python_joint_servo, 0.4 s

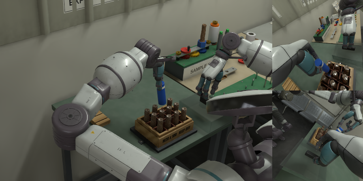R joints 112 77 -59 106 125 -85 -58, 618 -375 140, 0 5 -100, 1 100 5, 36, tips 21 30 154, 34 86 155, 9 86 155. L joints 140 26 -83 102 89 -62 37, 718 -154 225, -9 -14 -99, -70 71 -4, 17, tips 21 -31 153, 23 -82 155, 9 -55 78. Torso joints 245. Base. Camera -321 857 1126, 64 -54 -55, -63 -78 3
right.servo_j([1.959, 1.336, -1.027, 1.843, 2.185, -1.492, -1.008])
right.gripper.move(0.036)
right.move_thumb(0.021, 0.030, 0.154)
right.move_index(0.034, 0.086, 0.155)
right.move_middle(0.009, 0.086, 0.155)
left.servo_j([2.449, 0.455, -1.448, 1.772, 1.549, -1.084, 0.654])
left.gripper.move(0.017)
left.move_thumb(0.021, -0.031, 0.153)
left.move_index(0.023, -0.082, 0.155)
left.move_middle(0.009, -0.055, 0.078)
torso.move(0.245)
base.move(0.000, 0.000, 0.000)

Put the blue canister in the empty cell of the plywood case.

right.servo_j([1.967, 1.335, -1.029, 1.840, 2.188, -1.496, -1.006])
right.move_middle(0.009, 0.085, 0.154)
left.servo_j([2.414, 0.466, -1.485, 1.807, 1.493, -1.042, 0.681])
left.gripper.move(0.002)
left.move_thumb(0.022, -0.043, 0.151)
left.move_index(0.025, -0.070, 0.152)
torso.move(0.242)
